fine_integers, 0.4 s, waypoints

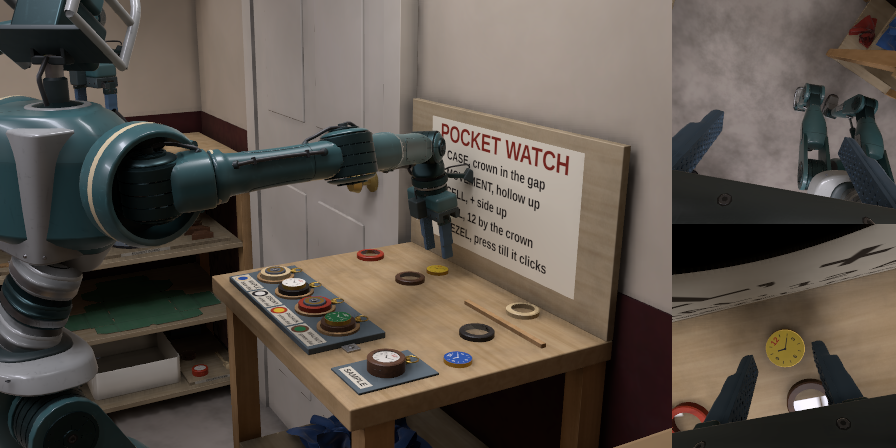R 662 -265 52, 16 -5 -99, -30 -95 0, 53. L 264 322 289, 0 0 -100, 0 -100 0, 110. Base. Camera -551 -1231 564, 67 69 -29, 72 -70 -1
66198,-26501,5219,30689,-4777,2543,5271,26408,32243,28917,-31412,-2,-8,11000,0,0,0

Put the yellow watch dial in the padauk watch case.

66522,-26621,1626,30652,-4778,2717,5271,26391,32226,28923,-31415,-2,0,11000,1,0,0
